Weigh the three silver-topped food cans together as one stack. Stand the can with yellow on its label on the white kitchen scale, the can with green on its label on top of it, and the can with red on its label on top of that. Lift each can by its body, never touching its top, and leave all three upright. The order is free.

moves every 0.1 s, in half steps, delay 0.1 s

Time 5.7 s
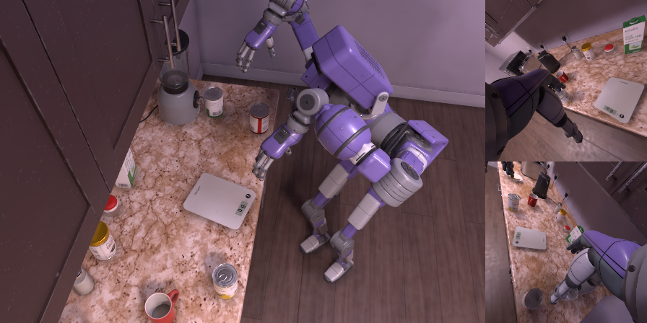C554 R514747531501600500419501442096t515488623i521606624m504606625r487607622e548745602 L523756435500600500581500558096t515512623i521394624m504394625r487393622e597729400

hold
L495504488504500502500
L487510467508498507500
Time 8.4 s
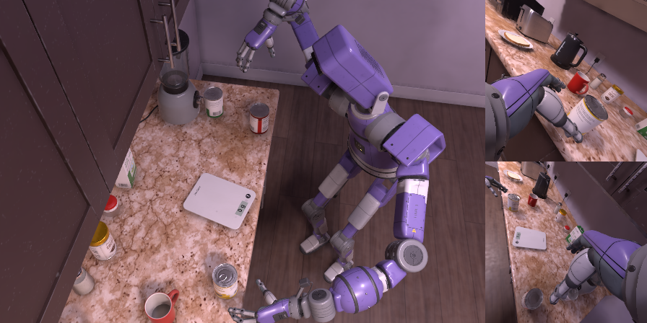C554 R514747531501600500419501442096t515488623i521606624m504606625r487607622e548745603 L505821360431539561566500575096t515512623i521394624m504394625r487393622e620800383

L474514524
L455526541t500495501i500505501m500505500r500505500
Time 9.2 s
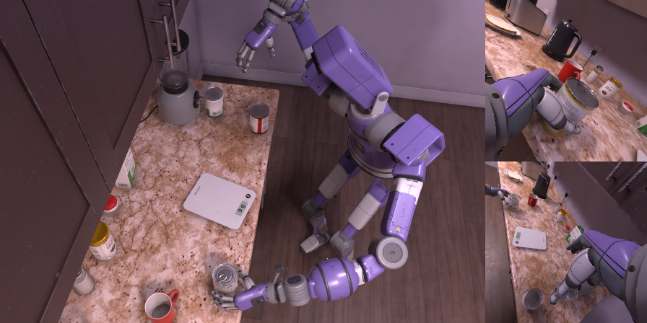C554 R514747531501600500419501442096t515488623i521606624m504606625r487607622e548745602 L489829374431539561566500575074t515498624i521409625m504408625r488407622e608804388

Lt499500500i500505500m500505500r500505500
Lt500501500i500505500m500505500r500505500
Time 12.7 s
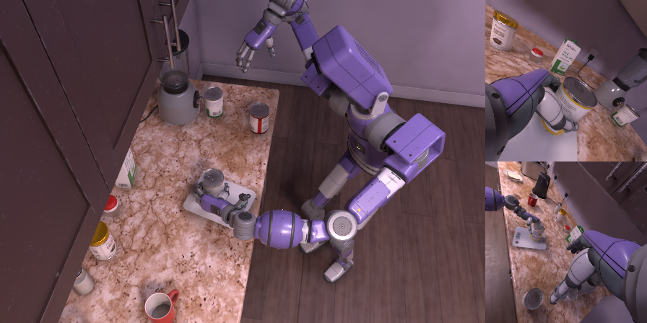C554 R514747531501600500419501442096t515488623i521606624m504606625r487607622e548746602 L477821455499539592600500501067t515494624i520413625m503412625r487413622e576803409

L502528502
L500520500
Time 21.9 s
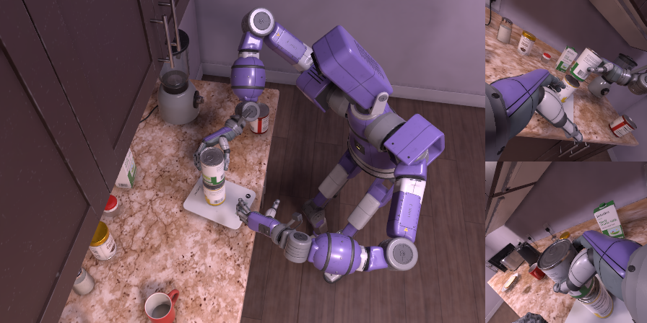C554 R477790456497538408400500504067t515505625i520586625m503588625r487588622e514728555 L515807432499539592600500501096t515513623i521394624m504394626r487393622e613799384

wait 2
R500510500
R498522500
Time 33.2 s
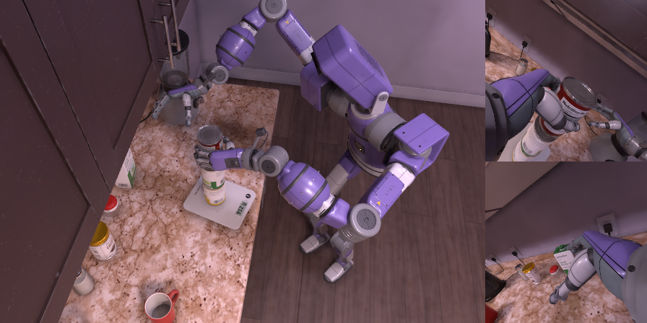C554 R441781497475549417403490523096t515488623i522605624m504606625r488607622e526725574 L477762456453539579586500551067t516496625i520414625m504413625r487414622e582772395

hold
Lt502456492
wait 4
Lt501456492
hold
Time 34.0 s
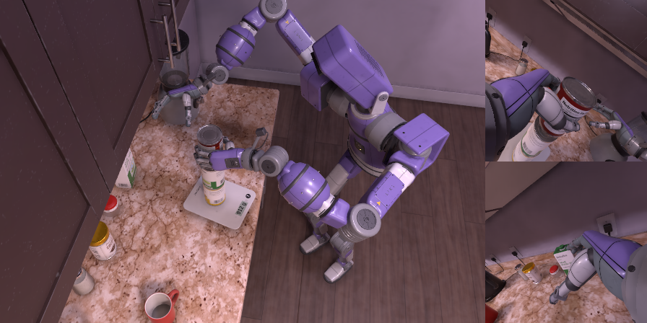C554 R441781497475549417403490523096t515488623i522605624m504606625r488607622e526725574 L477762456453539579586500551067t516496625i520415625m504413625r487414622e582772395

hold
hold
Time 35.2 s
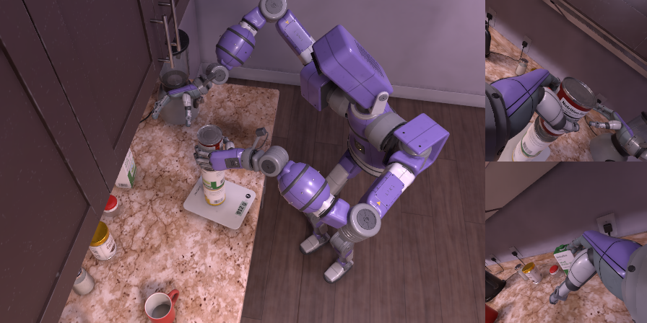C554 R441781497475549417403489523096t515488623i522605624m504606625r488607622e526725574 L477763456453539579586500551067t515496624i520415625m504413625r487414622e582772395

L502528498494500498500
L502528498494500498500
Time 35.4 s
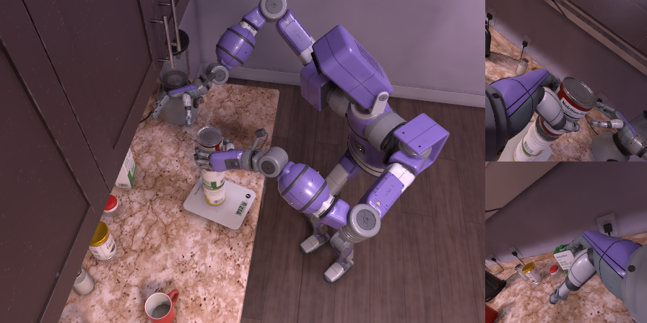C554 R441781497475549417403490523096t515488623i522605624m504606625r488607622e526725574 L477766455454541578586500551067t515496624i520415625m504413625r487414622e582773395

L500524500496500498500
L500514500498500498500
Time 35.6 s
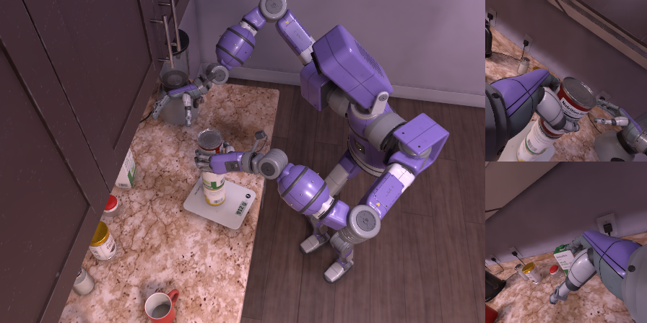C554 R441781497475549417403490523096t515488623i522605624m504606625r488607622e526725574 L477769455454543578586500551067t515496624i520415625m504413625r487414622e582775395

hold
L502504500
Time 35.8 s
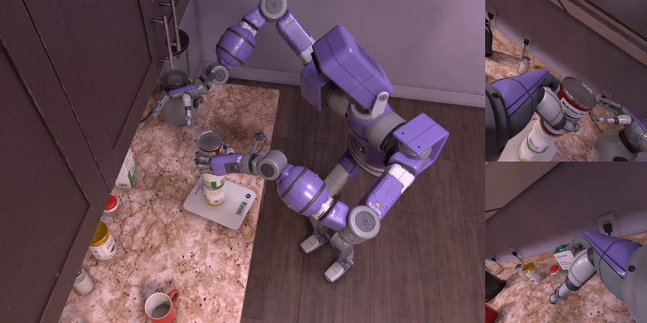C554 R441781497475549417403489523096t515488623i522605624m504606625r488607622e526725574 L477770455454543578586500551067t515496624i521415625m504413625r487413622e582775395

hold
hold
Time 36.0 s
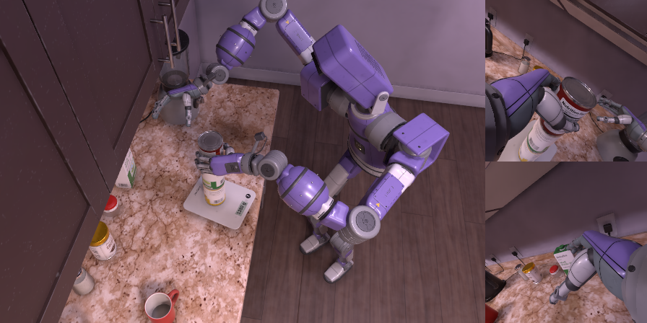C554 R442781497475549417403489523096t515488623i522605624m504606625r488607622e526725574 L477770455454543578586500551067t516496625i521415625m504413625r488413622e582775395

hold
hold
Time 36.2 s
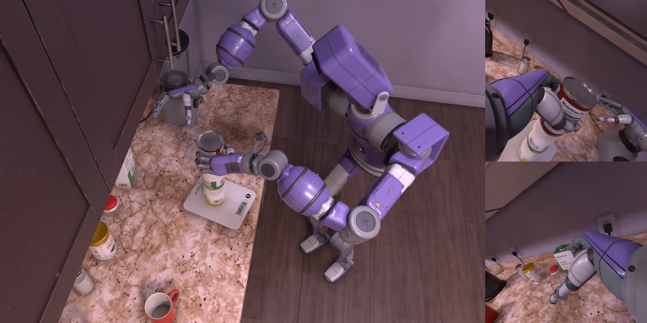C554 R442781497475549417403489523096t515488623i522605624m504606625r488607622e526725574 L477770455454543578586500551067t516496625i521415625m504413625r488414622e582775395

hold
R500500500 Lt501456492i499524497
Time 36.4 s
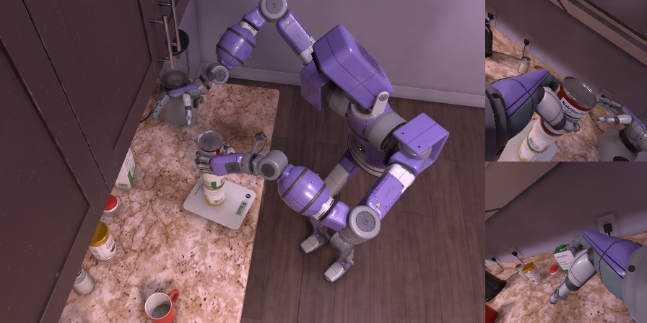C554 R442781497475549417403489523096t515488623i522605624m504606625r488607622e526725574 L477770455454543578586500551067t516496625i521415625m504413625r488414622e582775395

hold
hold
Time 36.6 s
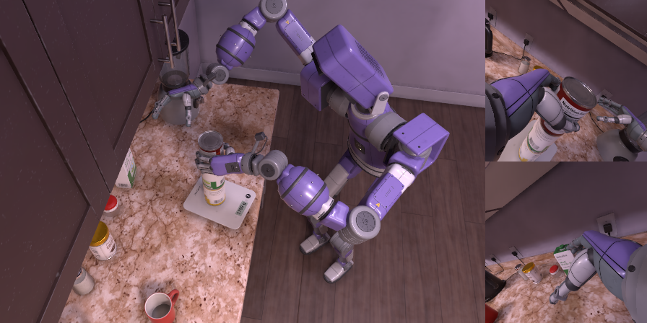C554 R442781497475549417403489523096t515488623i522605624m504606625r488607622e526725574 L477770455454543578586500551067t516496625i521415625m504413625r488413622e582775395

hold
hold
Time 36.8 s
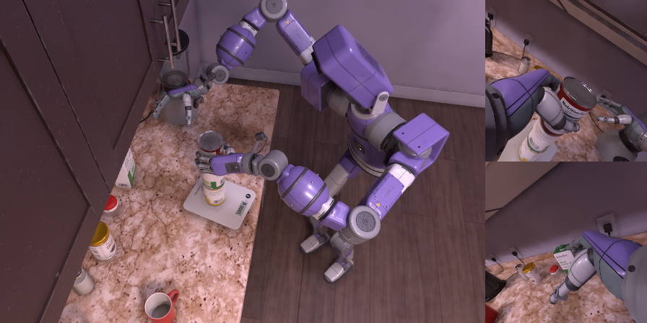C554 R442781497475549417403489523096t515488623i522605624m504606625r488607622e526725574 L477770455454543578586500551067t516496625i521415625m504413625r488413622e582775395

hold
hold
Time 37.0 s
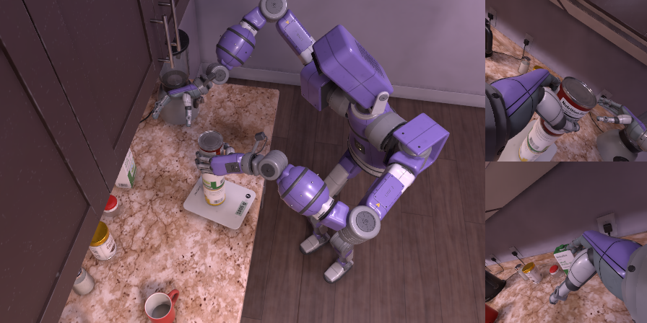C554 R442781497475549417403489523096t515488623i522605624m504606625r488607622e526725574 L477770455454543578586500551067t516496625i521415625m504413625r488413622e582775395

hold
hold
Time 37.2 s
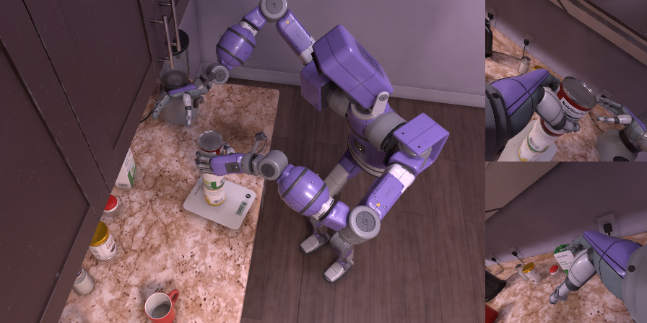C554 R442781497475549417403489523096t515488623i522605624m504606625r488607622e526725574 L477770455454543578586500551067t516496625i521415625m504413625r488413622e582775395

hold
hold
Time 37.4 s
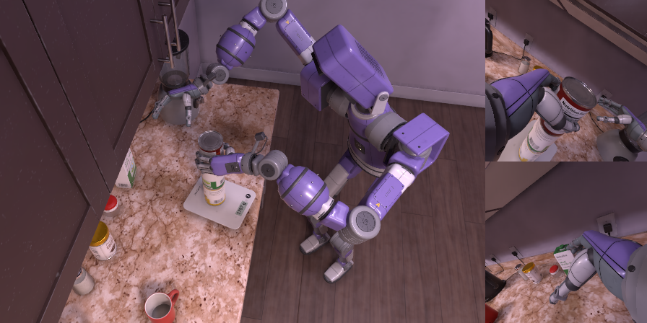C554 R442781497475549417403489523096t515488623i522605624m504606625r488607622e526725574 L477770455454543578586500551067t516496625i521415625m504413625r488413622e582775395

hold
hold
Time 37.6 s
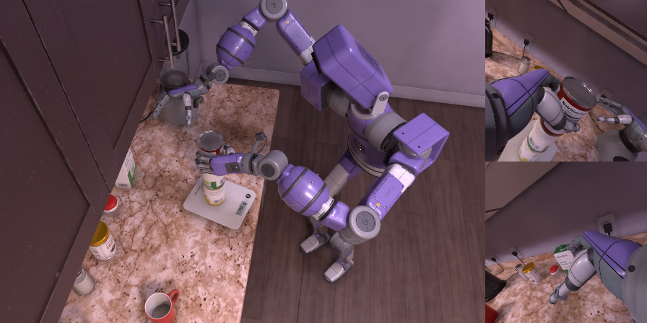C554 R442781497475549417403489523096t515488623i522605624m504606625r488607622e526725574 L477770455454543578586500551067t516496625i521415625m504413625r488413622e582775395

hold
hold
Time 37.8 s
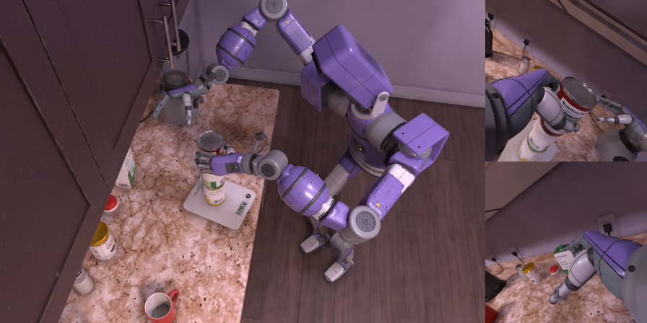C554 R442781497475549417403489523096t515488623i522605624m504606625r488607622e526725574 L477770455454543578586500551067t516496625i521415625m504413625r488414622e582775395

Lt500456491
hold
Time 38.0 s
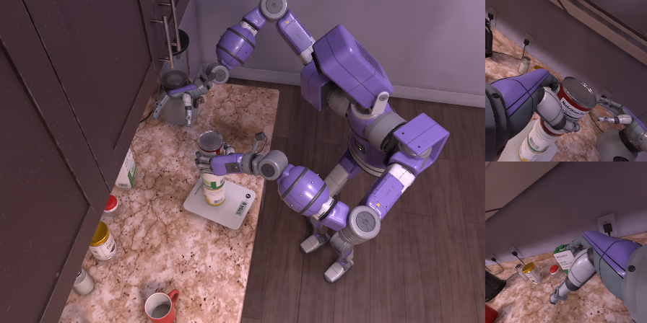C554 R442781497475549417403489523096t515488623i522605624m504606625r488607622e526725574 L477770455454543578586500551067t516496624i521415625m504413625r488413622e582775395

hold
hold
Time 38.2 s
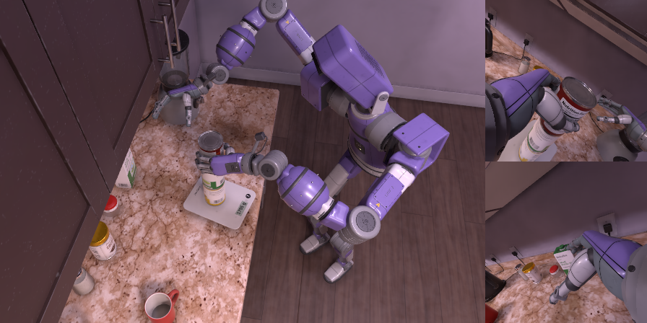C554 R442781497475549417403489523096t515488623i522605624m504606625r488607622e526725574 L477770455454543578586500551067t515496624i521415625m504413625r488413622e582775395

hold
hold
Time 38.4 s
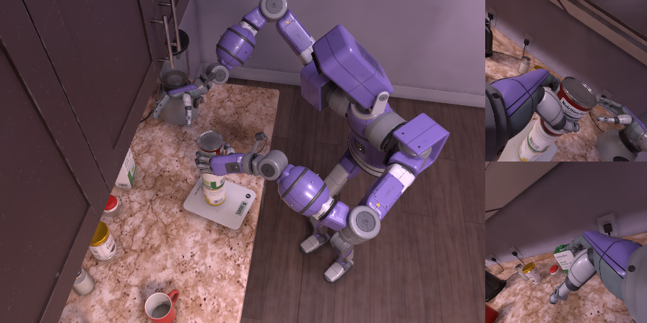C554 R442781497475549417403489523096t515488623i522605624m504606625r488607622e526725574 L477770455454543578586500551067t515496624i521415625m504413625r488413622e582775395

hold
Lt500466496i500518499m500511499r500505500
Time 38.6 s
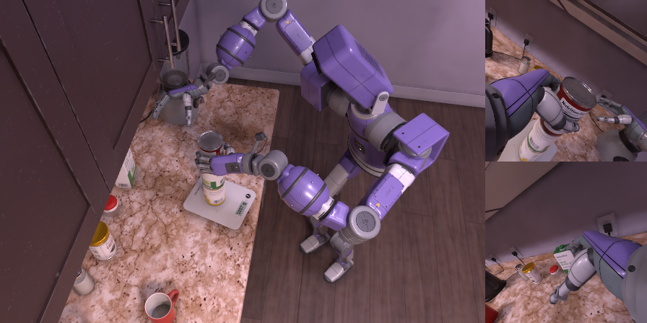C554 R442781497475549417403489523096t515488623i522605624m504606625r488607622e526725574 L477770455454543578586500551067t515496624i521415625m504413625r488413622e582775395

Lt500488500i500506500m500504500r500502500
L498502500t500501500i500499500m500499500r500499500
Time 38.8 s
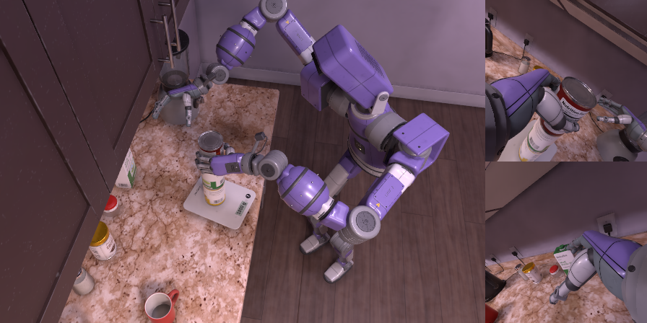C554 R442781497475549417403489523096t515488623i522605624m504606625r488607622e526725574 L477770455454543578586500551068t515496624i521414625m504413625r488413622e582775395

Lt500501500m500499500r500499500
L500500500t500501500i500498500m500498500r500498500
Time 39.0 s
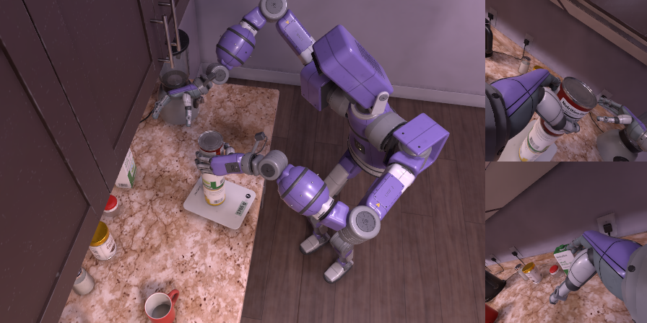C554 R442781497475549417403489523096t515488623i522605624m504606625r488607622e526725574 L477770455454543578586500551072t516499624i521413625m504412625r488412622e582775395

L502496496t500501500i500498500m500498500r500497500
L511488483t499504500i500494500m500495500r500494500
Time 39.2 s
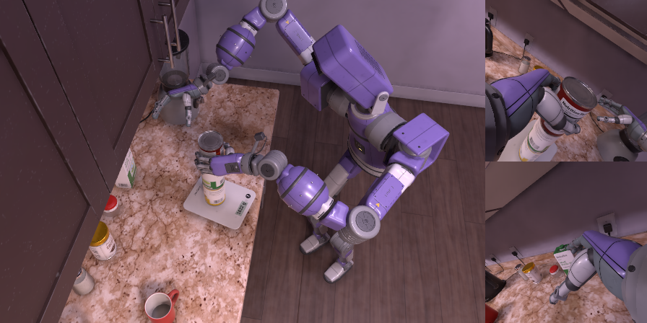C554 R442781497475549417403489523096t515488623i522605624m504606625r488607622e526725574 L477770455454544578586500551073t516500624i521412625m504411625r488412622e582775394

L521478464t499508500i500489500m500490500r500490500e528484478
L533468442t500511499i500488500m500485500r500489500
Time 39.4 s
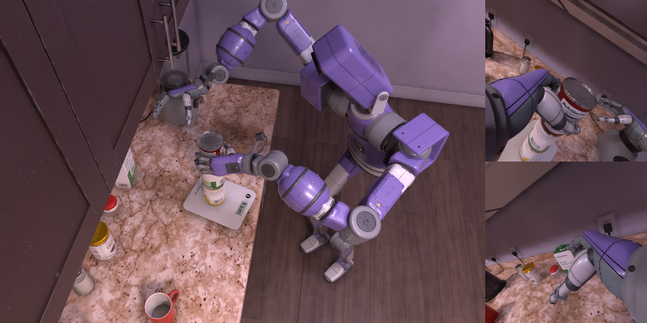C554 R441781497475549417403490523096t515488623i522605624m504606625r488607622e526725574 L479769453454544577586500551079t515502624i521408625m504408625r487408622e585773392

L542462431t500509499i500491500m500488500r500488500
L546460421i500493499
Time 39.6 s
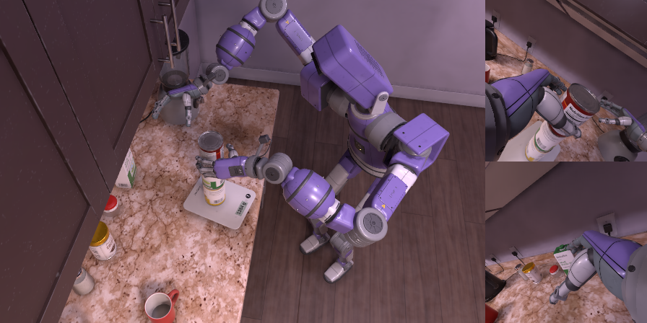C554 R442781497475549417403489523096t515488623i522605624m504606625r488607622e526725574 L482765447454544577586500551096t515510624i521399625m504398626r487400622e590772389

L546458421
L546456421
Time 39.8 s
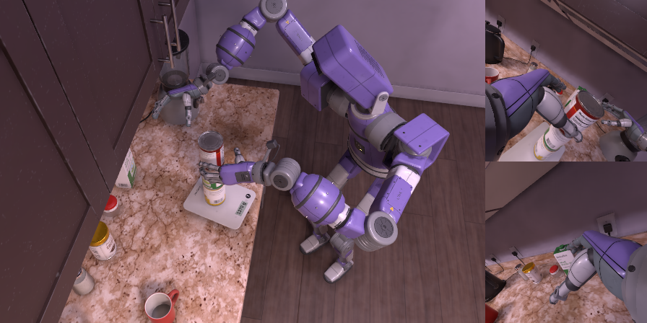C554 R442781497475549417403489523096t515488623i522605624m504606625r488607622e526725574 L487761438454543577586500551096t515512623i521396625m504394626r487394622e596771386

L544458425r500499500e548484478
L535466439e539486483
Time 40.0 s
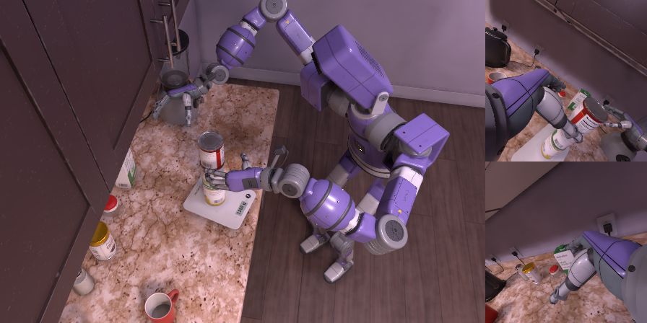C554 R442781497475549417403489523096t515488623i522605624m504606625r488607622e526725574 L492756430454543577586500551096t515513623i521394624m504394626r487394622e601769383

L525476458
L512486477
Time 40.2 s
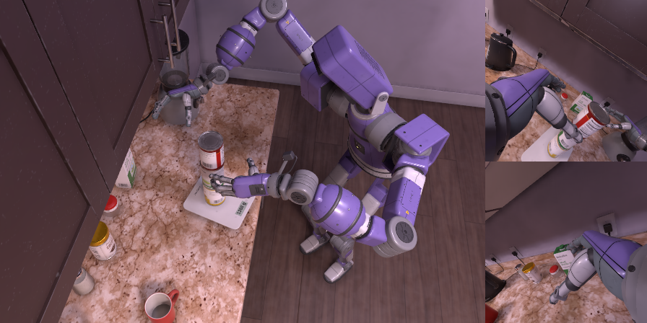C554 R442781497475549417403489523096t515488623i522605624m504606625r488607622e526725574 L496753424454543578586500551096t515513623i521394624m504394626r487393622e604768382

hold
hold
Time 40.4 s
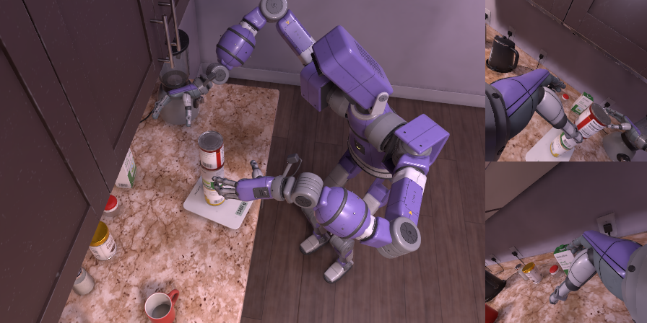C554 R442781497475549417403489523096t515488623i522605624m504606625r488607622e526725574 L497752422454544577586500551096t515513623i521394624m504394626r487393622e604768382

hold
L500500500
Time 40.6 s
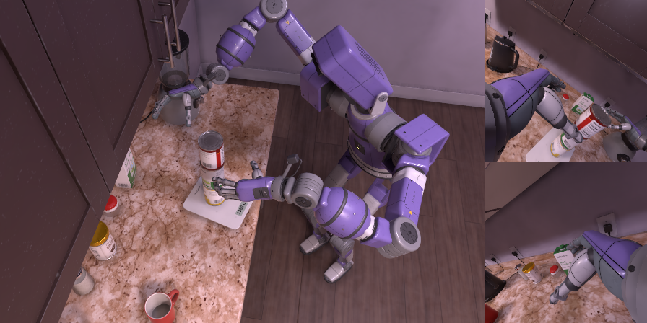C554 R442781497475549417403489523096t515488623i522605624m504606625r488607622e526725574 L497752423454544578586500551096t515513623i521394624m504394626r487393622e604768382

hold
hold
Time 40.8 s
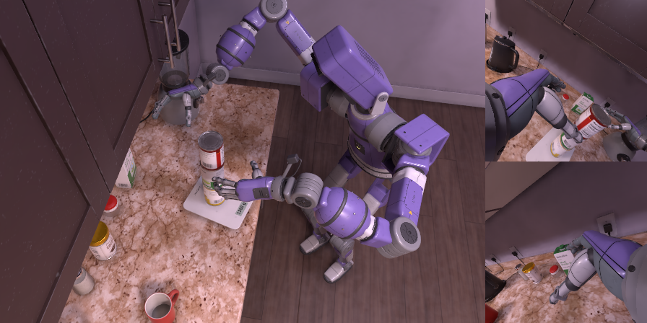C554 R442781497475549417403489523096t515488623i522605624m504606625r488607622e526725574 L497752423454544578586500551096t515513623i521394624m504394626r487393622e604768382

hold
hold
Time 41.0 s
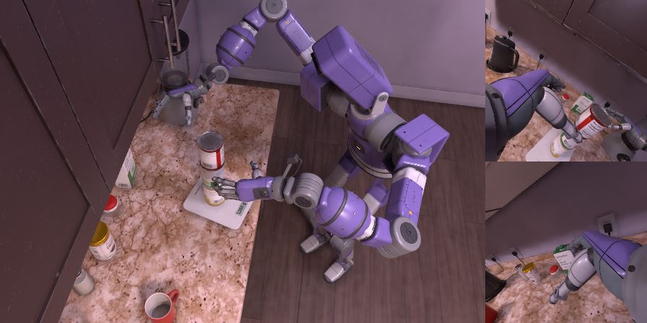C554 R442781497475549417403489523096t515488623i522605624m504606625r488607622e526725574 L497752423454544578586500551096t515513623i521394624m504394626r487393622e604768382

hold
hold
